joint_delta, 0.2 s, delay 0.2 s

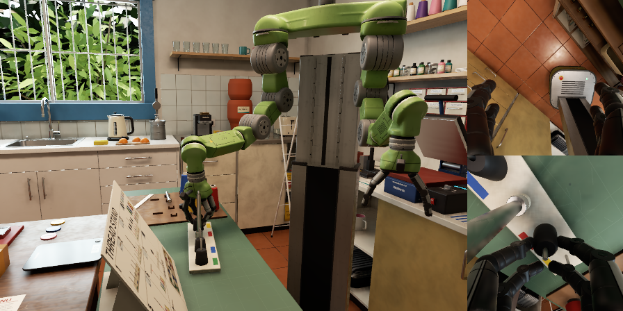R joints 16 -20 62 44 140 115 -147, 412 -303 66, -15 0 -99, 5 -100 -1, 26, tips 18 -20 147, 18 22 147, -18 11 144, -18 -10 143. L joints 18 -39 64 90 64 -152 136, 358 288 207, 0 0 -100, 0 -100 0, 126, tips 18 74 147, 18 -74 147, -18 -74 147, -18 74 147. Torso joints 847. Base. Camera 1263 288 484, -86 -47 -18, -48 88 1

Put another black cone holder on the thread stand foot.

R501518461495523455523485t500505498i499493498m500504502r500495502 B500500500
